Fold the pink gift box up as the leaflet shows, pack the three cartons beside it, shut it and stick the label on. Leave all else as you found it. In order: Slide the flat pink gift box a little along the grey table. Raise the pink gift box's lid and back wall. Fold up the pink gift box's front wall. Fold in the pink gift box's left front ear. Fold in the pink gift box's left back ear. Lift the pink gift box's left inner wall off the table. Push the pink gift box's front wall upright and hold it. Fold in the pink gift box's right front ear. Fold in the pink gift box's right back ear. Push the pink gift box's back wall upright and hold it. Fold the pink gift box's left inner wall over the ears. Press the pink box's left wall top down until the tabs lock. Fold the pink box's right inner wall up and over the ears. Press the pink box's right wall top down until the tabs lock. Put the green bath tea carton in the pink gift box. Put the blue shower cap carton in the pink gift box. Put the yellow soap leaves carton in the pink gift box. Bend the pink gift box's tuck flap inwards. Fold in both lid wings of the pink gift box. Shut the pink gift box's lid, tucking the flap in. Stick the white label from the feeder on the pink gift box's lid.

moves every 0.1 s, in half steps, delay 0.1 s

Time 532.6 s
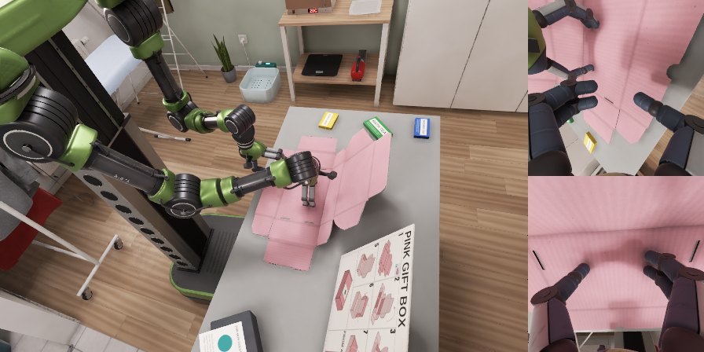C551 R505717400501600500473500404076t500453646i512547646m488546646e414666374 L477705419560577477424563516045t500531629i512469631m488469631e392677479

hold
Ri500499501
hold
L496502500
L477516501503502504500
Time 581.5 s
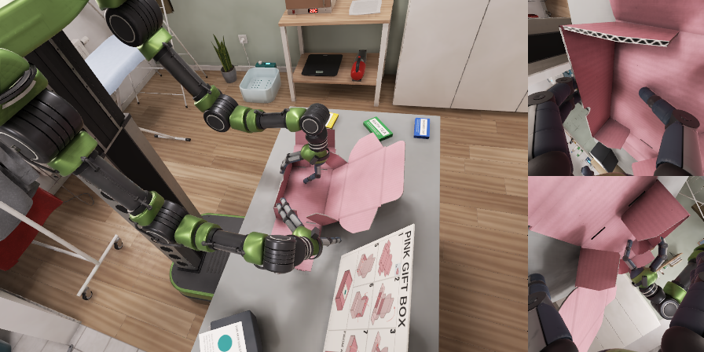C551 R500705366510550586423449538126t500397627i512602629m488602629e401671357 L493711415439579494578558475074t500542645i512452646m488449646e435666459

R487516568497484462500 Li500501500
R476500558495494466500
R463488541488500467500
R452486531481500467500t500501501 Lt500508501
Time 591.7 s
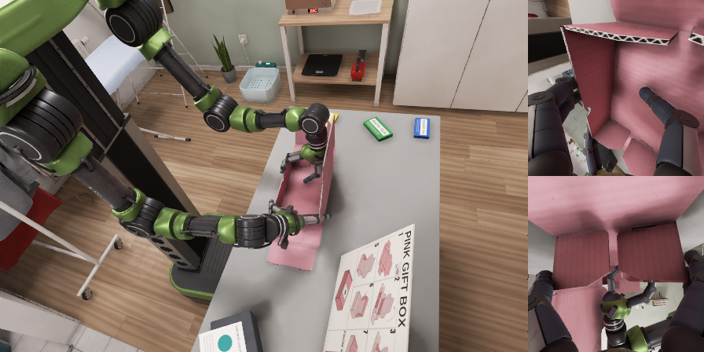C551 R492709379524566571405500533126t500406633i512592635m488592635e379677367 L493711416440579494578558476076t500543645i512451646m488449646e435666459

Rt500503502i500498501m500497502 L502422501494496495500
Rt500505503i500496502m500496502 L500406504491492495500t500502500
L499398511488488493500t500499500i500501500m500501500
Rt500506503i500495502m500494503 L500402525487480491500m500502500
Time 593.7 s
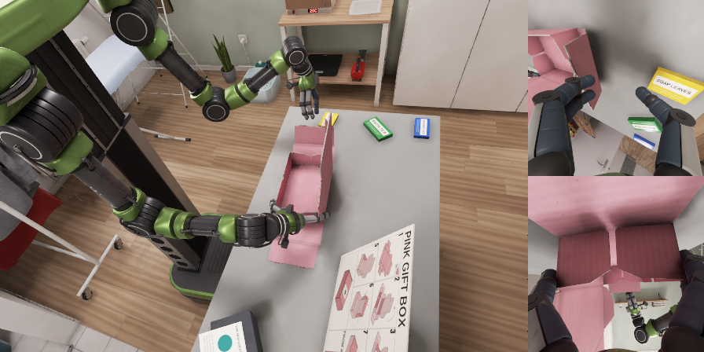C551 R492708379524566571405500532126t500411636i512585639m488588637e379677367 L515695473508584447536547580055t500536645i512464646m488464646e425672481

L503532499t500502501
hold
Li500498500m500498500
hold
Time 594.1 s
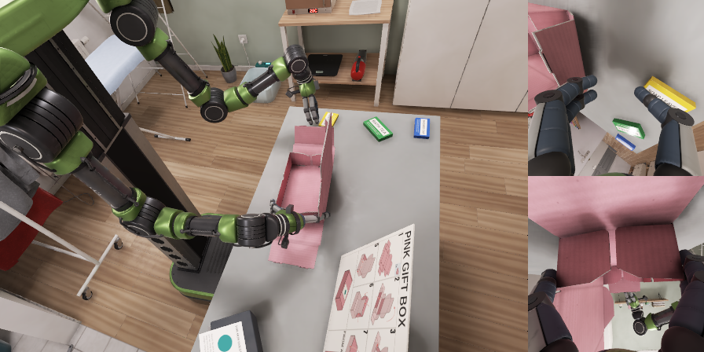C551 R493708379524566571405500532126t500411636i512585639m488589637e379677367 L516702474513583446523550583054t500536646i512466646m488465647e423673481

hold
Ri500499501
Rm500498501
L496496498
L496496500
Ri500498501 L496496500
hold
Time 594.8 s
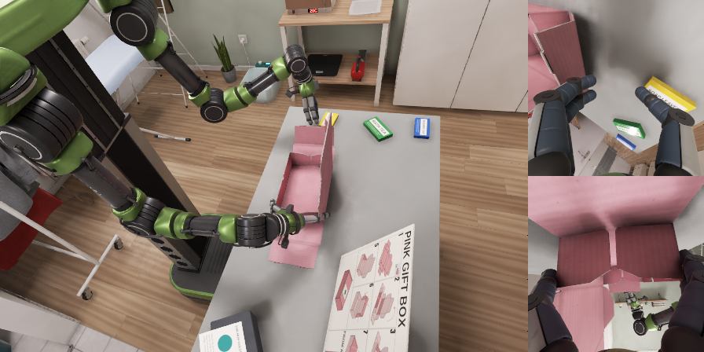C551 R493708379524566571405500532126t500411636i512585639m488589637e379677367 L516701474513584446524550583055t500536646i512465646m488464646e423673481

hold
L487506473499498502500t500499500
Rt500503502m500498501 L477512445498498504500t500495499i500503500m500503500
Rt500504502i500497501m500497501 L472506424495498504500t500498500i500502500m500502500
Rt500504503i500496502m500496502 L474492421494500503500t500495499i500504500m500504500
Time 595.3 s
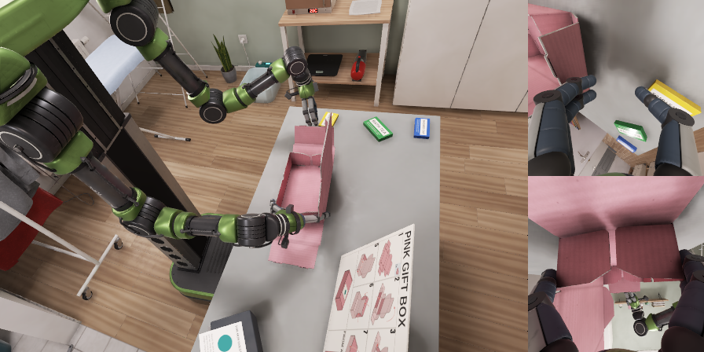C551 R493708379524566571405500532126t500411636i512585639m488589637e379677367 L515702472512583446523550583054t500536646i512465646m488465646e421673480

Rt500505503 L476478424492500503500t500501500i500501500m500501500
Rt500505503i500496502m500496502 L478472425489502503500t500501500
Rt500506503i500495503m500496503 L478470425489502503500
Rt500506503i500494503m500495503 L477476423491502504500
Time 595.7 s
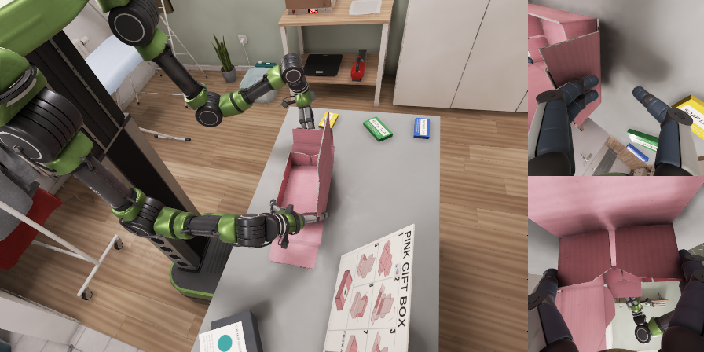C551 R492708379524566571405500532126t500412637i512584640m488587638e379677367 L510700457511581443521554581049t500533645i512468646m488467647e419674477

Rt500508504i500493504 L477484420494502503500i500496501
Ri500492504m500493504 L476496417494502503500t500499500m500501500
Rt500509505i500491504m500493504 L477504420494502503500
Rt500510505i500491504m500493504 L477508427t500496500i500497501m500504500
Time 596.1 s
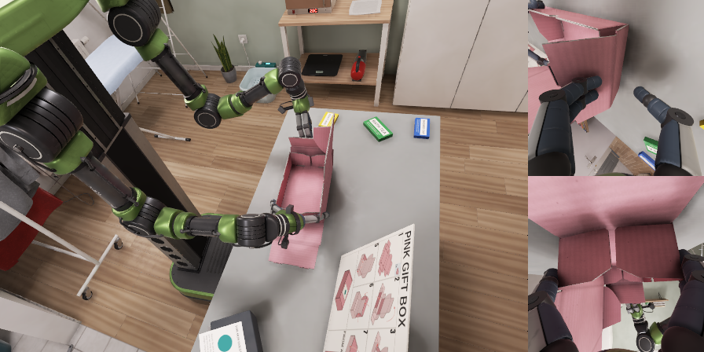C551 R492708379524566571405500532126t500413637i512584640m488587638e379677367 L507697446509579439521558579047t500534645i512473645m488467646e419674474

Rt500512506i500491504 L479516437t500495499i500497502
Rt500516508i500494503m500490505 L483526446502500501500t500490498i500498503m500502501
R502500510501498498500i500493503 L487532457516498495500t500488498i500501502m500505500
L490530468528498490500t500500501i500492504m500499501
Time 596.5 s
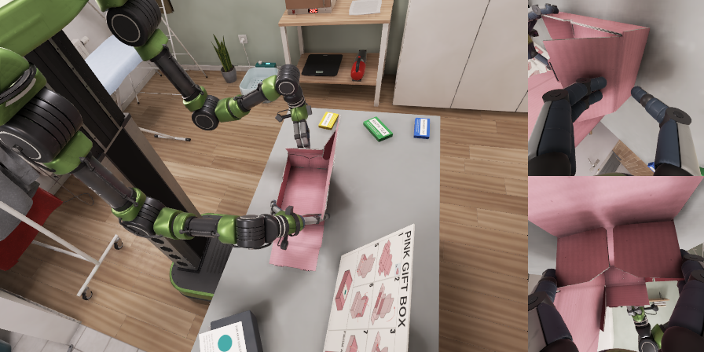C551 R492708378524566571406500533126t500412637i512582640m488585639e379677367 L504697434507577437521561577035t500529645i512479643m488473646e418674473

Rt500516508i500491504m500489505 L491524477525498491500i500488505
L493520487516500495500i500484506
Rt500518509i500489505m500488506 L497510496i500489503
Rt500519509i500488505m500487506 Li500494501
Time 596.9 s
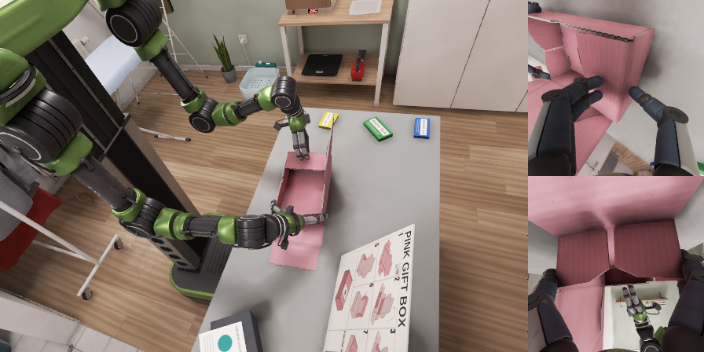C551 R493708378525566571406500533126t500412637i512583640m488585639e379677367 L503701430511584447523550584038t500528645i512471647m488473647e416675470

hold
Rt500521509i500486506m500485507 Li500501500
L499510502505500498500t500497500i500504499m500502500
L498524499512500495500t500494499i500507498m500505499
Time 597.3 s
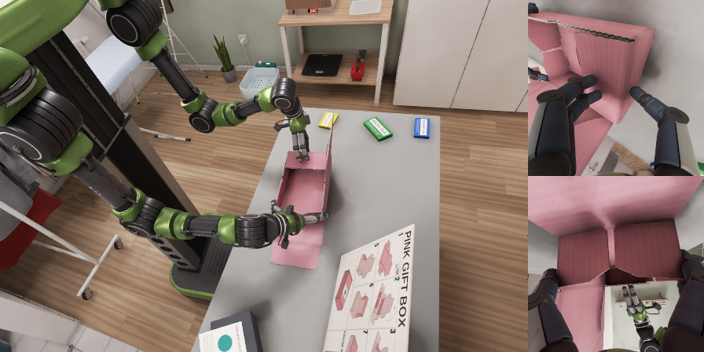C551 R493708379524566571405500533126t500412637i512583640m488585639e379677367 L503701430511585448523549584042t500528646i512465648m488473647e416675470

L499538502i500508498
L500544504504500497500
Rt500521509i500485506m500485507 L500540509493500501500
L501536512485500503500t500497500i500504500m500504500
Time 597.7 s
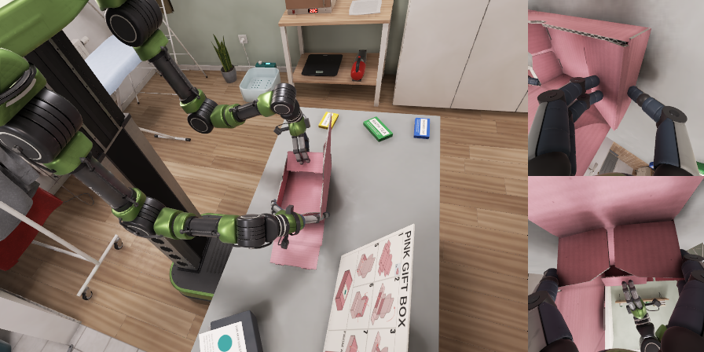C551 R493708379524566571405500533126t500413637i512582640m488584639e379677367 L503705430513586451524545586035t500524645i512470646m488475646e414675470

L500530513484502505500t500497499
L501522512488504501500i500504500m500506499
L500514509494508499500t500498499i500505499
L500510509499508497500t500498499
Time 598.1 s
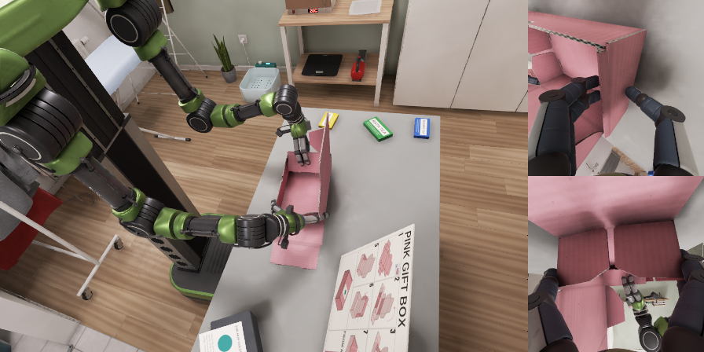C551 R493708379524566571405500533126t500413637i512582640m488584639e379677367 L503709431511582444524552582033t500522644i512471646m488473647e413675472

L500508509499510497500t500497499i500506499m500508499
L500508509500508496500t500496499i500507499m500509498
L500506509500508496500t500496499m500509498
L500506509500508496500t500495499i500508499m500510498
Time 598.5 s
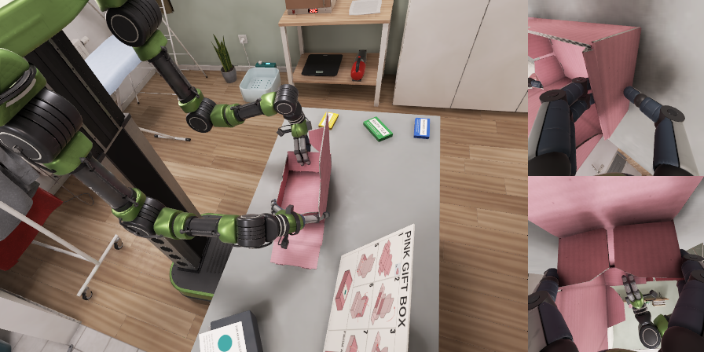C551 R493708379524566571405500533126t500413638i512582641m488584640e379677367 L504711432509581442529554579028t500519643i512473646m488475646e412675473

L500506509500510496500t500495499i500508498m500510498
L500506509500510496500t500494499i500509498m500510498
L501504507500508496500t500494498i500509498m500510498
L499504506497506496500t500493498i500510498m500511498
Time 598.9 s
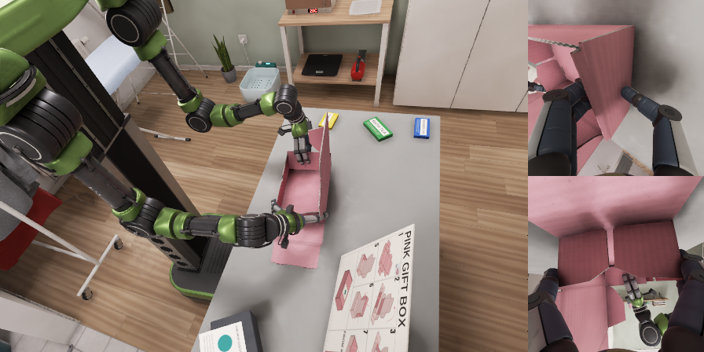C551 R493708379524566571405500533126t500413638i512581641m488584640e379677367 L504711433508581441535553577020t500515643i512476645m488479646e411676473

L499504506500504496500t500493498i500511498m500512497
L497504505502500496500t500492497i500512497m500512496
L498502504509498496500t500492497i500513496m500513496
L496502503519494494500t500491497i500514496m500514496
